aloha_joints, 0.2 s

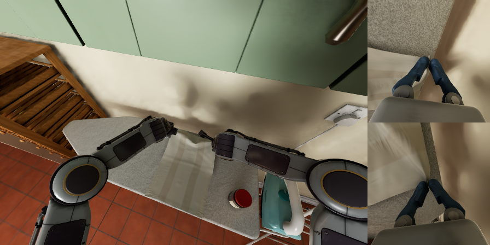R joints 122 16 48 96 57 0 -86, 491 -163 951, 44 -13 -89, 84 -28 46, 2. L joints 113 3 46 66 39 -17 -124, 565 64 951, 43 -15 -89, 85 -27 46, 2. Torso joints 709. Base. Head 0 55. Camera 232 0 1502, 57 0 -82, 0 -100 0
[1.979, 0.047, 0.800, 1.147, 0.678, -0.299, -2.166, 0.02, 2.128, 0.282, 0.843, 1.671, 0.996, -0.001, -1.493, 0.03, 0.709, 0.000, 0.000, 0.000, -0.001, 0.959]

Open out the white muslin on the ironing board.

[1.864, -0.016, 0.759, 0.994, 0.593, -0.242, -2.178, 0.00, 2.044, 0.241, 0.780, 1.568, 0.926, 0.094, -1.533, 0.07, 0.709, 0.000, 0.000, 0.000, -0.002, 0.959]
